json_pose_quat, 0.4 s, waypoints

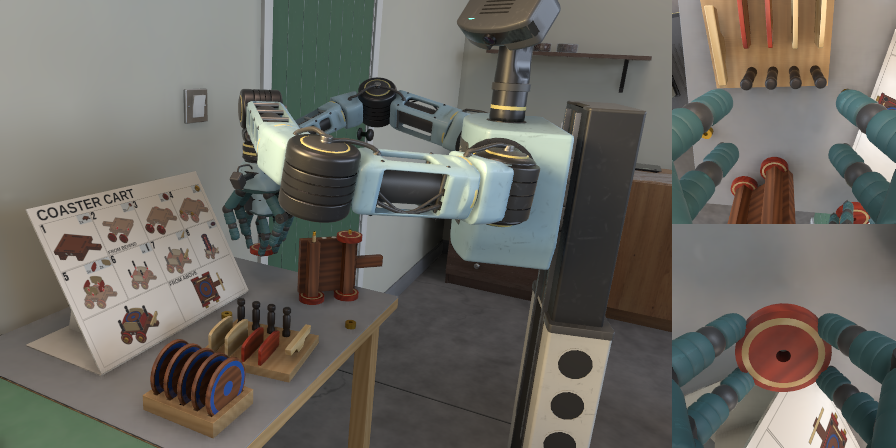R 552 -144 100, 1 0 -100, -75 66 -1, 38, tips 19 -29 131, 19 26 131, -19 28 131, -19 -26 131. L 468 130 221, 0 0 -100, 99 -14 0, 58, tips 19 37 130, 19 -37 131, -19 -37 131, -19 37 131. Base. Camera 157 1051 533, 17 -94 -28, -98 -20 5
{"right": {"position": [0.552, -0.144, 0.100], "rotation": [0.006, -0.409, 0.912, -0.001], "gripper": 0.038, "thumb": [0.019, -0.029, 0.131], "index": [0.019, 0.026, 0.131], "middle": [-0.019, 0.028, 0.131], "ring": [-0.019, -0.026, 0.131]}, "left": {"position": [0.468, 0.130, 0.221], "rotation": [0.001, 0.756, 0.654, -0.002], "gripper": 0.058, "thumb": [0.019, 0.037, 0.130], "index": [0.019, -0.037, 0.131], "middle": [-0.019, -0.037, 0.131], "ring": [-0.019, 0.037, 0.131]}, "base": [0.000, 0.000, 0.000]}

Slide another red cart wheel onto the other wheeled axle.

{"right": {"position": [0.481, -0.100, 0.178], "rotation": [-0.001, -0.295, 0.955, 0.000], "gripper": 0.025, "thumb": [0.018, -0.022, 0.129], "index": [0.020, 0.021, 0.130], "middle": [-0.018, 0.019, 0.129], "ring": [-0.018, -0.020, 0.129]}, "left": {"middle": [-0.019, -0.038, 0.131], "ring": [-0.019, 0.038, 0.131]}}
